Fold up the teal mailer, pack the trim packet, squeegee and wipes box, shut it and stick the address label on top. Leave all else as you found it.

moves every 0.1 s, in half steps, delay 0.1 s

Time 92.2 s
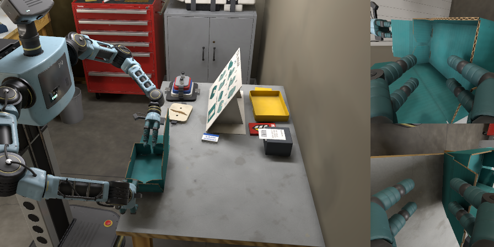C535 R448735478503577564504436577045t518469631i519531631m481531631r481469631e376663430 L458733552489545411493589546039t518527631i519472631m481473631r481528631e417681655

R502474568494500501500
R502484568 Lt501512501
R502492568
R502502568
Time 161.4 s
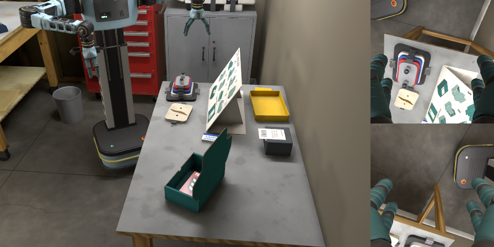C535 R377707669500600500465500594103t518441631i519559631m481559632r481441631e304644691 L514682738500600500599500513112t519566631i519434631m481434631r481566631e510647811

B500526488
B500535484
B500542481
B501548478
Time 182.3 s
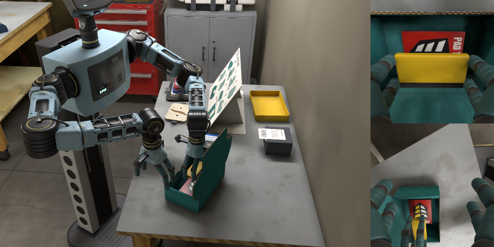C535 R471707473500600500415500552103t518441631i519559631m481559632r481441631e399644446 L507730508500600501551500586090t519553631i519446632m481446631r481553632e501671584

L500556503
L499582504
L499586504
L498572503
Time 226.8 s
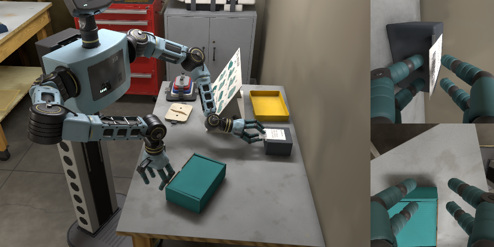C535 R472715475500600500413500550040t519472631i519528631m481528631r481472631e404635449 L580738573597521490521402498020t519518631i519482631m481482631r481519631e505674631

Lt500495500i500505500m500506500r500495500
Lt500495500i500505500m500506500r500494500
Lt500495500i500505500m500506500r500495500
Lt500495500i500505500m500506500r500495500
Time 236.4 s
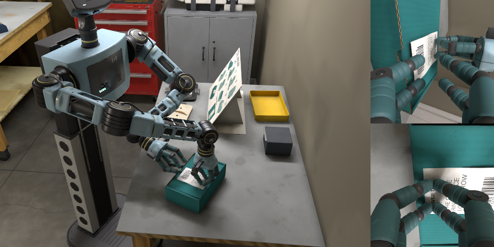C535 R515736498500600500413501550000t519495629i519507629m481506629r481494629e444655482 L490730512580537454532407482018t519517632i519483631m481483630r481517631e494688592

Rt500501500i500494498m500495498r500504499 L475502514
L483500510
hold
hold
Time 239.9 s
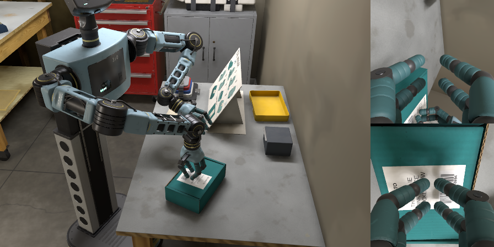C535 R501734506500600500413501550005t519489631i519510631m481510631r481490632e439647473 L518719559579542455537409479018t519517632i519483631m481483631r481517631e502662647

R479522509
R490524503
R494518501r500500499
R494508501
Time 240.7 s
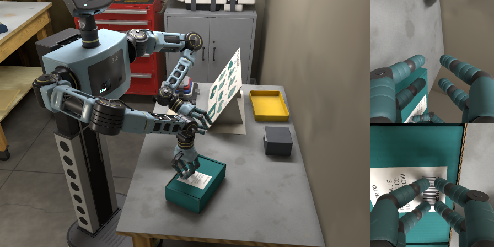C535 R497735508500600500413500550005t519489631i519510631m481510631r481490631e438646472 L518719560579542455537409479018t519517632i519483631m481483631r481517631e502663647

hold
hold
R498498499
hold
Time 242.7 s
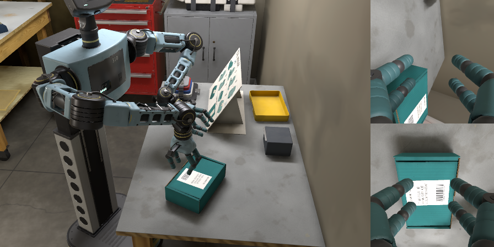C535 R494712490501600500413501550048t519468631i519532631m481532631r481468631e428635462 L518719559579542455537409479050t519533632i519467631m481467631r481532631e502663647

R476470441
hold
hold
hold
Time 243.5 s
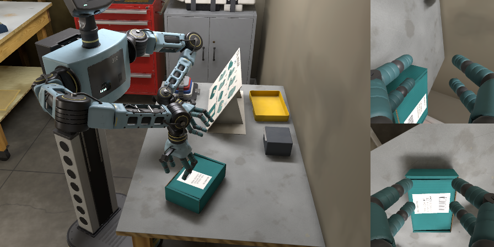C535 R490707480500600500413500550050t519467631i519533631m481533631r481467631e420632457 L518719559579542455537409479050t519533632i519467631m481467631r481533631e502663647

hold
hold
hold
hold
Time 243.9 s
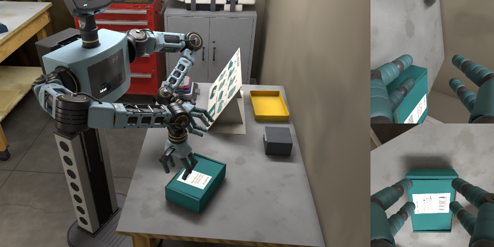C535 R490707480500600500413500550050t519467631i519533631m481533631r481467631e420632457 L518719559579542455537409479050t519533632i519467631m481467631r481533631e502663647

done
